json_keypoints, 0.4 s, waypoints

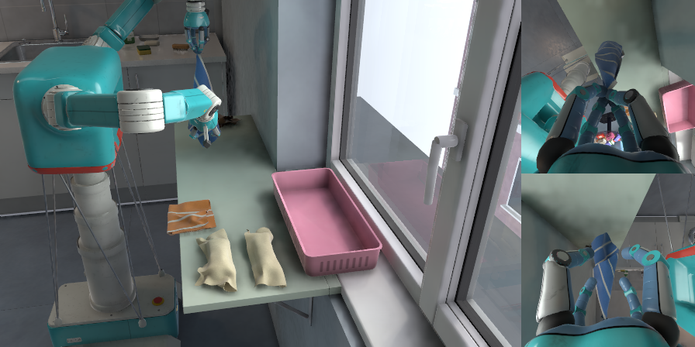R 396 -97 202, -2 76 -65, -72 44 54, 55, tips 0 -34 123, 34 0 124, 0 34 123, -34 0 123. L 399 141 387, -1 0 -100, 93 37 -1, 0, tips 0 3 121, 10 0 122, 0 -5 124, -6 0 124. Base. Camera 376 -1494 768, 12 88 -47, 99 -15 -1
{"right": {"points": [398.4, -188.4, 279.7, 422.7, -113.4, 181.8, 368.5, -80.7, 222.2], "thumb": [0.0, -34.2, 122.9], "index": [33.9, 0.0, 123.5], "middle": [0.0, 34.3, 123.3], "ring": [-34.2, 0.0, 123.0]}, "left": {"points": [400.4, 140.6, 506.8, 408.4, 144.5, 386.7, 389.8, 137.2, 386.9], "thumb": [0.0, 3.4, 121.4], "index": [9.9, 0.0, 121.8], "middle": [0.0, -4.9, 123.5], "ring": [-5.6, 0.0, 123.9]}, "base": [0.0, 0.0, 0.000]}

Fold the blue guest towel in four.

{"right": {"thumb": [0.0, -34.2, 123.7], "index": [33.8, 0.0, 123.6], "middle": [0.0, 34.2, 123.4], "ring": [-33.9, 0.0, 122.9]}, "left": {"points": [400.4, 140.5, 506.8, 408.4, 144.4, 386.7, 389.8, 137.0, 386.9], "thumb": [0.0, -15.4, 107.1], "index": [-18.8, 0.0, 100.0], "middle": [0.0, 24.8, 96.9], "ring": [26.6, 0.0, 96.6]}, "base": [-0.2, 0.0, 0.000]}
